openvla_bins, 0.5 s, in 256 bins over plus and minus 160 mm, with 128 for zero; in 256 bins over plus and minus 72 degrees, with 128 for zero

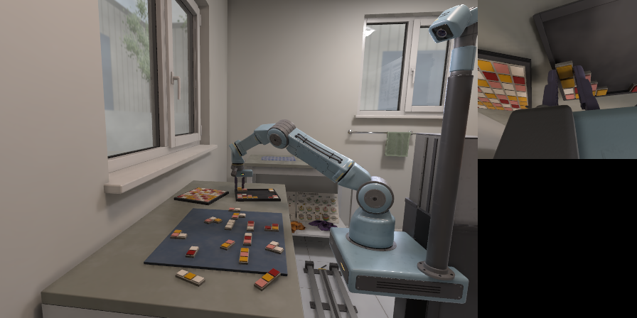R -8 142 1376, -1 99 14, 100 1 4, 23. Base. Camera 386, 1 -99 -15

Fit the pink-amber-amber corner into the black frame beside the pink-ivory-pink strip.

128 131 128 128 128 128 63 128 128 128
